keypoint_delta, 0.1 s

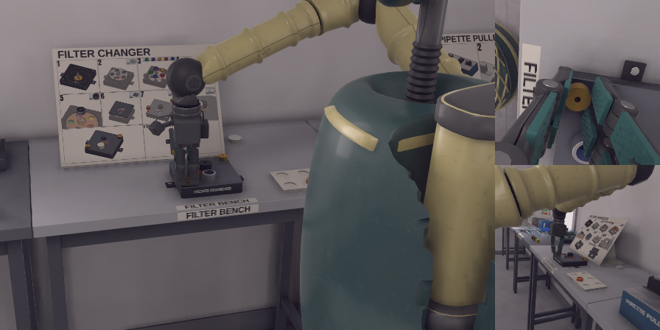R -113 662 1405, 1 100 0, -17 0 98, 21. Base. Camera 717, 2 41 91, 100 -4 0

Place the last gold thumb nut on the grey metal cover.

R499500500483500507517500494 B500500500
